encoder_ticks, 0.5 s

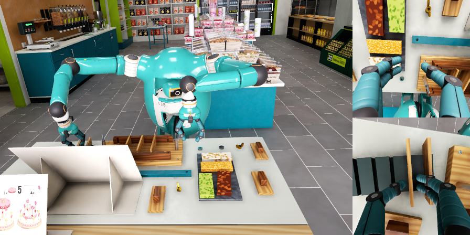R joints 91 79 -101 86 109 -80 -89, 417 -428 64, -32 -2 -95, -31 95 9, 21, tips 0 -20 145, 12 19 146, -12 19 146. L joints 91 61 -70 108 -86 89 -13, 450 163 162, 0 0 -100, 17 -98 0, 40, tips 0 29 145, 12 -28 146, -12 -28 146. Torso joints 468. Base. Camera 1425 349 696, -89 -22 -40, -22 97 -5
3089,2946,894,3022,3290,1136,1032,21,0,-20,145,12,19,146,-12,19,146,3085,2738,1256,3272,1064,3065,1897,40,0,29,145,12,-28,146,-12,-28,146,468,0,0,2048

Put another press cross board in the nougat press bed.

3085,2933,871,3012,3294,1163,1027,7,0,-12,145,12,11,146,-12,11,146,3085,2738,1257,3272,1064,3066,1897,39,0,29,145,12,-27,147,-12,-28,146,468,0,0,2048
